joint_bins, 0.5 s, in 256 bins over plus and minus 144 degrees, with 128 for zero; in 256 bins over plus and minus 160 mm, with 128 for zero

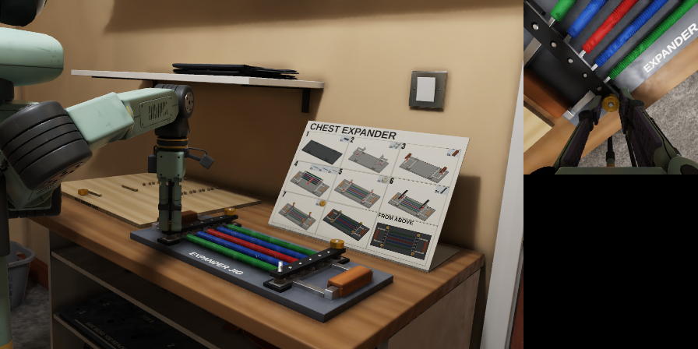R joints 115 109 -60 137 -56 96 72, 438 -175 66, -1 -1 -100, -69 -72 1, 27. Torso joints 557. Base. Camera -174 -944 354, 75 64 -19, 66 -75 5

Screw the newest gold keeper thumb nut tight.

128 128 128 128 128 128 181 33 128 128 128 128
